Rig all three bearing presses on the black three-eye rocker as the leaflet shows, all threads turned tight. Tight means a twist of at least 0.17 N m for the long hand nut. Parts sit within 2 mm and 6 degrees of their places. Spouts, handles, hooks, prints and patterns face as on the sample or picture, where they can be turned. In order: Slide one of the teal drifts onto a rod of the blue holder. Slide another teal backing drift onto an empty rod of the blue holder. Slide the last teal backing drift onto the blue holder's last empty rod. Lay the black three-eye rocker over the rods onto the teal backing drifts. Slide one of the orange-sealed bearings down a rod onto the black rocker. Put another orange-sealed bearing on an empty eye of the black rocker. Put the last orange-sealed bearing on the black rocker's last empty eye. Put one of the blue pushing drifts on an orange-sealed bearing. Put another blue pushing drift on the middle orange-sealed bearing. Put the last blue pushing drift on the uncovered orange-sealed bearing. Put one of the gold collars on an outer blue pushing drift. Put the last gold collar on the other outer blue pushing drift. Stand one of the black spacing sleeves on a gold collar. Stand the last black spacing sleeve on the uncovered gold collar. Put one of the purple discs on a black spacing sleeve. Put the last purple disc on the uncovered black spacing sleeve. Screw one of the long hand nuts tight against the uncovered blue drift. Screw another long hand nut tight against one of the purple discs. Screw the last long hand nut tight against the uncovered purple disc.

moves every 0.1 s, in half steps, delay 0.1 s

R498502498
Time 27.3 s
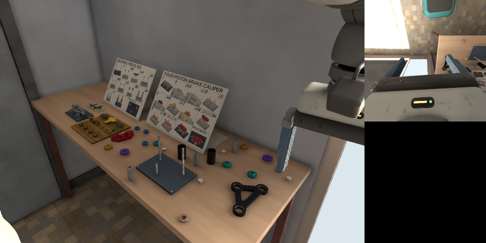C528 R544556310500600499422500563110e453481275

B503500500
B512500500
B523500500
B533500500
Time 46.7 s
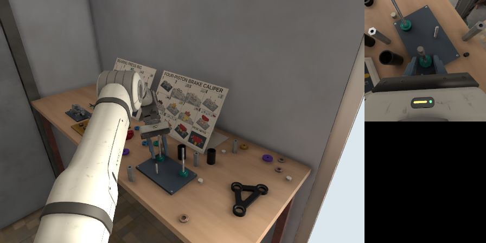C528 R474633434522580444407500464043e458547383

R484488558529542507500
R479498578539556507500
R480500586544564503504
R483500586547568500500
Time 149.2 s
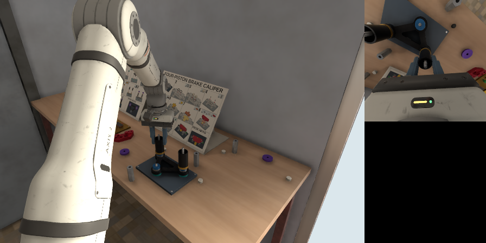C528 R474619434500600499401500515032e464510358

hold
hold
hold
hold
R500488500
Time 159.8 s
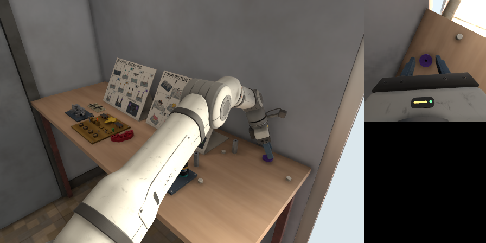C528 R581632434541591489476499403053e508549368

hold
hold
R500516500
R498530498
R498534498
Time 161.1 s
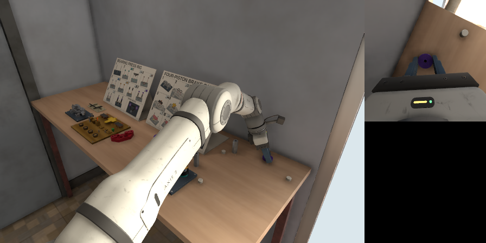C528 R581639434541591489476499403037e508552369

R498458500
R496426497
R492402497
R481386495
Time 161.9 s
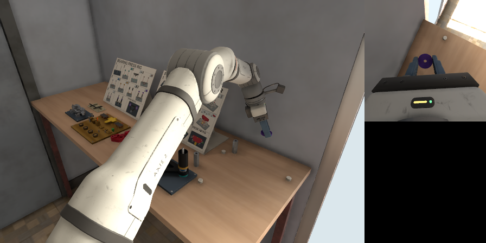C528 R572606432541591489476499403037e502532363

R393458472
R384476468
R382484468
R382490468
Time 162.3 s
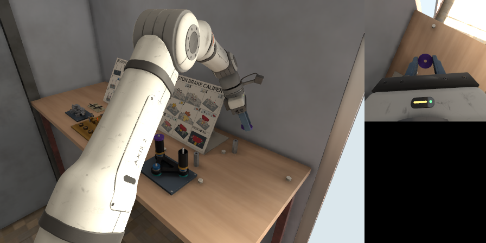C528 R551598426541591489476499403037e489514355

R382494468
R382498468
R382502468
R382504468
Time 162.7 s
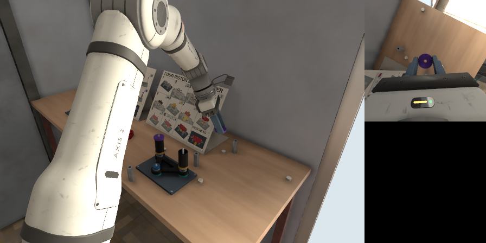C528 R526597419541590489476499403037e477503348

R383508470
R391518472
R407530476
R438536484
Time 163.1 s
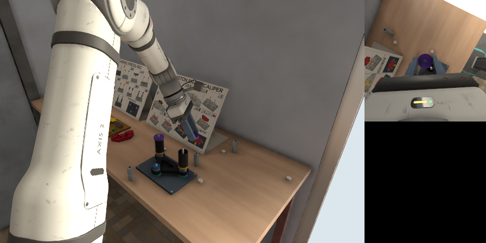C528 R504600413541590489476499403037e466497343

R467536492
R488524498
hold
hold
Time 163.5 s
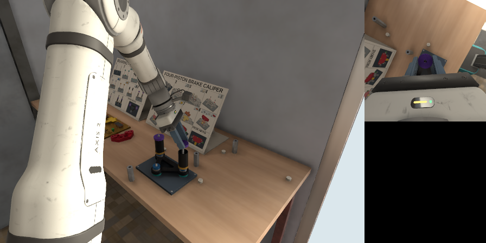C528 R497606412541591489476499403037e463498344

hold
R500508500
R500518500
R500526500
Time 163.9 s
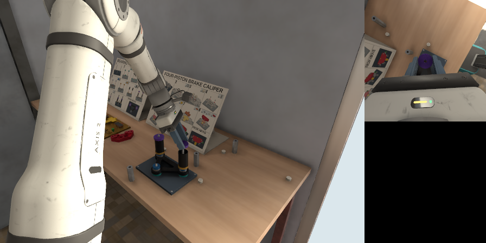C528 R497607412541591489476499403037e463498344

R502528502
R500526500
R500518500
hold
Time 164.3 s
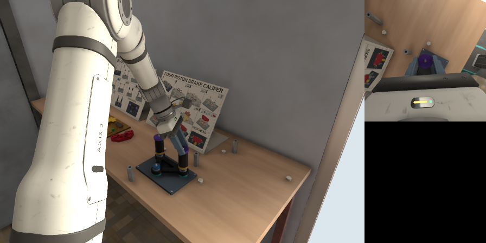C528 R497612412541591489476499403037e463500347

hold
hold
R500500500500500500511
hold
hold
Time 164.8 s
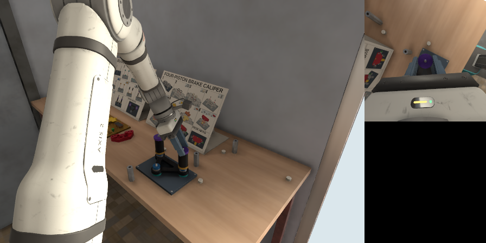C528 R497613412541591489476499403043e463500348

hold
R500492498
R502478498500502500500
R516468499503508507500
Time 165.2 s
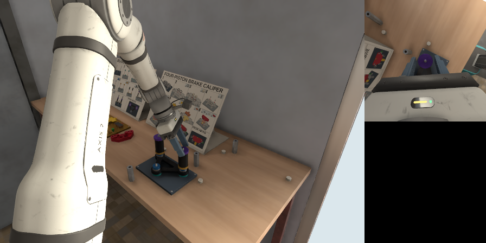C528 R497612412541591489476499403048e463500347

R538468502506518515500
R565480511508528526500
R585498526513536533500
R594514544517540533486
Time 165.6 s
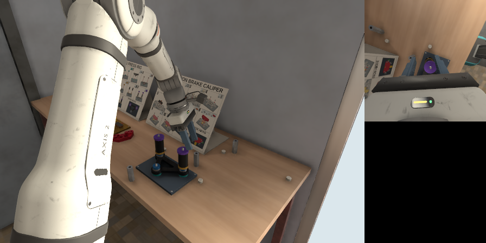C528 R506606413527595488462499407048e469499345

R594524554517542529500
R591530564516542523500
R588532569513542516500
R585534573510542512500
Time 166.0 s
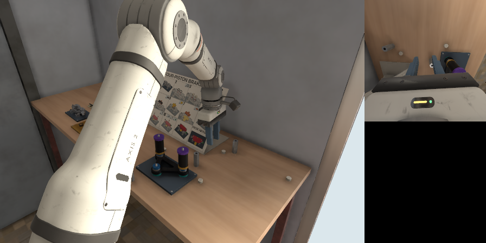C528 R525612425505600495437499422034e484509352

R583534575509544508500
R579534574506544503500
R574534569504542501500
R557530558502534498500
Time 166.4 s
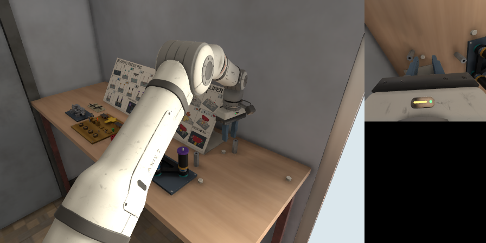C528 R542618440499600499416499445034e497528363

R542524541502524498500
R522514524500514498500
hold
hold
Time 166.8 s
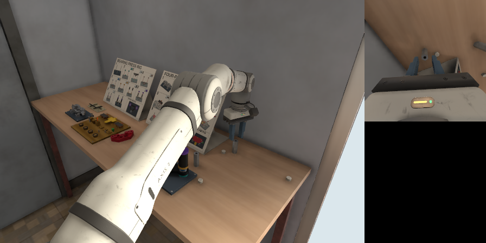C528 R550623448500600499409499459034e503546370

hold
hold
R500512500
R500526500
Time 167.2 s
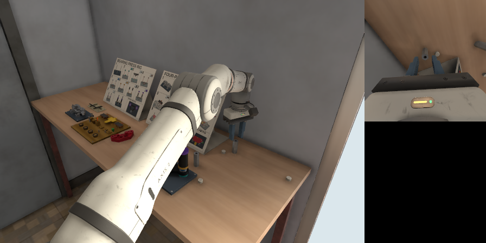C528 R549623448500600499409500459034e503546370

R500538500
R500540500
R500534500
R500524500500500500466
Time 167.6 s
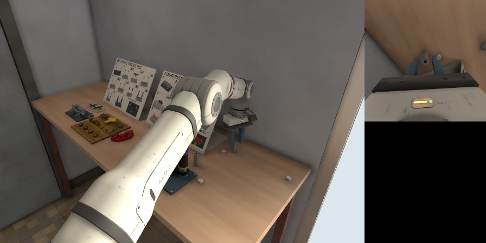C528 R550630448500600499409499459034e503549371

R500512500
hold
hold
hold
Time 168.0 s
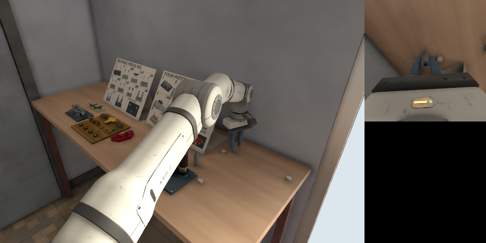C528 R550633448500600499409499459019e504550371

hold
R500494500
R500478500
R498456498500498500500
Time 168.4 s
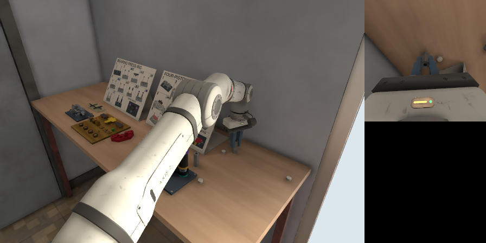C528 R550632448500600499409499459018e504550371

R489424490500490500500
R481402483500478500500
R463392469502456500500
R446402457500438502500
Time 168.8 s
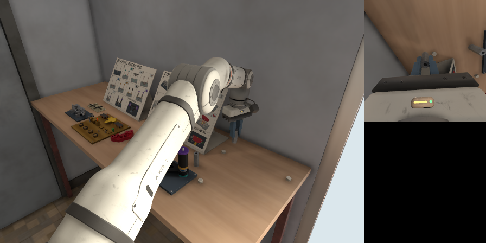C528 R547616446500600500414500449018e501541368

R434422446500424502500
R426444443500418500500
R419462442500416500500
R414468445500416500500
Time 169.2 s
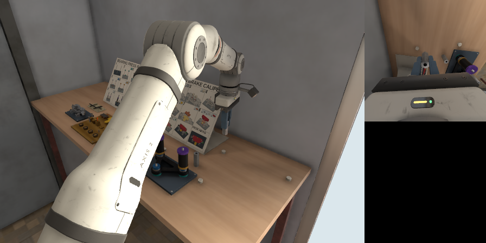C528 R533602435500600500452500412018e493519358

R405474448498416502500
R397476450498416502500
R388480457500418500500
R382486464500422500500
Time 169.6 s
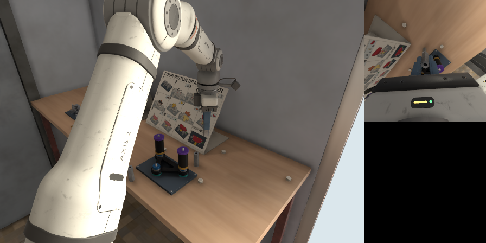C528 R513597424499600499510499401018e481504347

R379502472500424500500
R382520478500424500500
R390542480500422500500
R402560480500420500500
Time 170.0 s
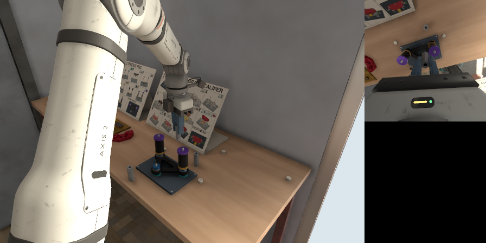C528 R489599419500600499561499420018e470496340

R420572481500424500500
R438572482500432502500
R460558485500452502500
R477540492500470500500
